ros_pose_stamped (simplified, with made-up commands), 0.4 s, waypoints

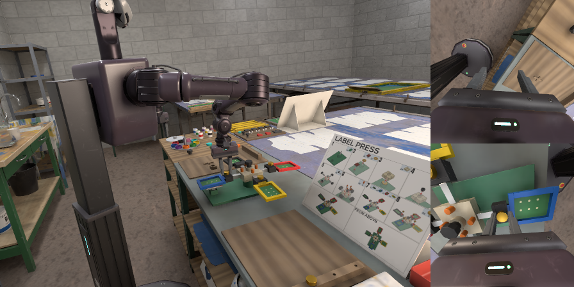R 402 -152 105, 1 0 -100, -86 51 -1, 24. L 356 289 212, 0 0 -100, 100 5 0, 70. Base. Camera -350 -961 575, 63 72 -29, 73 -67 -9
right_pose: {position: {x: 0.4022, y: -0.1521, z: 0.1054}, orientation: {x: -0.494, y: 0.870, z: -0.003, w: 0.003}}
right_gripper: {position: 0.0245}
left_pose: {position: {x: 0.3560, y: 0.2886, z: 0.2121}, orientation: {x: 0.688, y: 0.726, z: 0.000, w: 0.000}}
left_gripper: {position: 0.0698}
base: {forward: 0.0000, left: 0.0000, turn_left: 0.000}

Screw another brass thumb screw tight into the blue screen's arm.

right_pose: {position: {x: 0.4017, y: -0.1527, z: 0.1050}, orientation: {x: -0.202, y: 0.979, z: 0.000, w: 0.001}}
right_gripper: {position: 0.0135}
left_pose: {position: {x: 0.3559, y: 0.2888, z: 0.2117}, orientation: {x: 0.688, y: 0.726, z: 0.000, w: 0.000}}
left_gripper: {position: 0.0703}
base: {forward: 0.0000, left: -0.0001, turn_left: 0.000}
